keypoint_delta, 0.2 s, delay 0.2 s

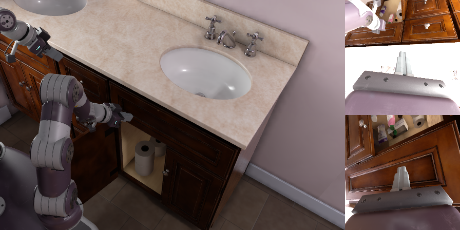R -104 982 872, 64 61 47, -59 0 81, 0. L -345 706 893, 49 81 33, -56 1 83, 0. Camera 1612, 6 74 67, 100 -8 0

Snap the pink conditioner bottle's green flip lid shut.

R500545500503500496498500503 L500545500
